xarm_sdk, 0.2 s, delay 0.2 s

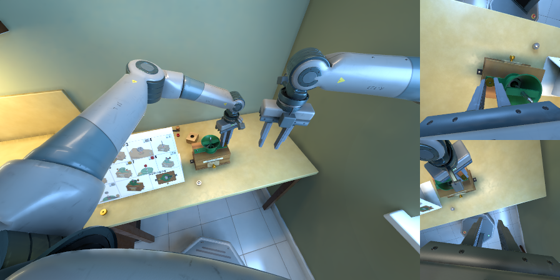R 488 -141 321, 0 0 -100, 0 -100 0, 44. L 639 20 117, -4 8 -100, -67 74 9, 24. Base. Camera 134 12 710, 65 11 -75, 17 -99 0
right.set_servo_cartesian([488.2, -140.7, 320.9, -179.8, -0.3, -0.1])
right.set_gripper_position(292)
left.set_servo_cartesian([639.0, 20.0, 116.9, 175.1, 1.6, -137.8])
left.set_gripper_position(156)
base.move(0.0, 0.0, 0.0)

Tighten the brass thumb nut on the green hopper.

right.set_servo_cartesian([488.3, -140.7, 320.9, -179.9, -0.2, -0.1])
left.set_servo_cartesian([639.1, 20.1, 117.0, 176.1, -4.0, -198.3])
left.set_gripper_position(2)
